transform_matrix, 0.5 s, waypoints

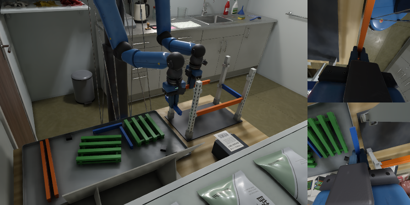R 554 -154 163, 1 8 -100, 34 94 8, 11. L 443 139 111, -8 2 -100, -96 28 8, 12. Base. Camera 1064 -825 730, -57 60 -56, 70 71 5
right matrix: -0.939 0.344 0.009 0.554 0.344 0.936 0.077 -0.154 0.018 0.076 -0.997 0.163; gripper: 0.011
left matrix: -0.277 -0.958 -0.075 0.443 -0.961 0.276 0.021 0.139 0.001 0.078 -0.997 0.111; gripper: 0.012
base: 0.000 0.000 0.000

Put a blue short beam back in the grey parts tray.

right matrix: -0.956 0.293 0.001 0.541 0.293 0.956 -0.003 -0.185 -0.002 -0.003 -1.000 0.058; gripper: 0.000
left matrix: -0.277 -0.958 -0.076 0.443 -0.961 0.276 0.021 0.139 0.001 0.078 -0.997 0.111; gripper: 0.000
